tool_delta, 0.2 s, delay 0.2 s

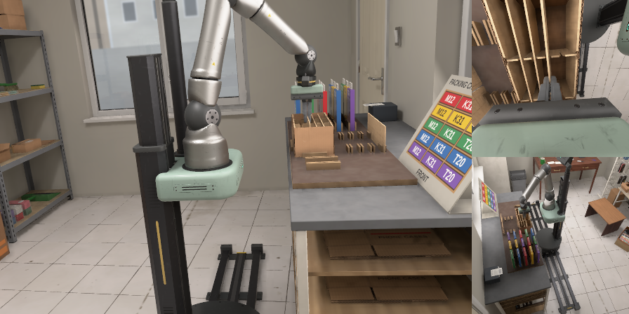R 239 270 1495, 0 100 0, -99 0 10, 2. Base. Camera 1251, -2 25 97, 100 7 0

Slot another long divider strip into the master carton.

R500500519500500500498
